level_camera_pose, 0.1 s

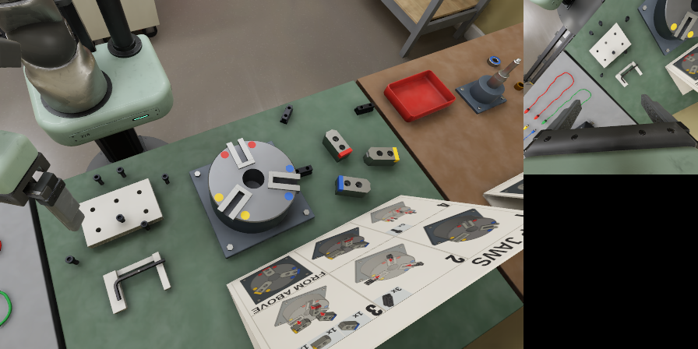R -238 352 119, -4 99 -11, 99 2 -17, 110. Base. Camera 618, 8 89 44, 100 -9 0
R440588280496599489599502483110 B500500500

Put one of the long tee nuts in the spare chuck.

R441588280496599489599502483110 B501546500
